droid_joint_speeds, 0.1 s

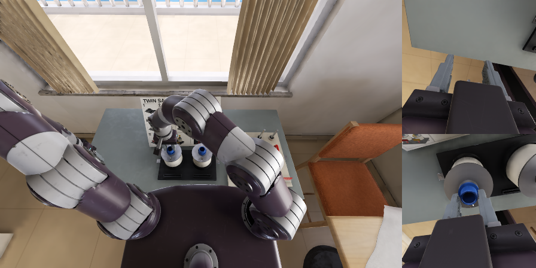R joints -48 42 22 78 -1 39 49, 365 154 168, 0 -1 -100, 0 -100 1, 33. L joints 52 26 15 113 0 27 -51, 274 467 214, -1 -1 -100, 2 -100 1, 54. Torso joints 810. Base. Head 0 58. Camera 10 3 863, 53 0 -85, 0 -100 0

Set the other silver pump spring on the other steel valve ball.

[0.03, -0.13, 0.00, 0.09, 0.00, 0.03, -0.03, 0.65, 0.00, 0.00, 0.00, 0.00, 0.00, 0.00, 0.00, 0.43, 0.001, 0.000, 0.000, 0.00, 0.00, 0.00]
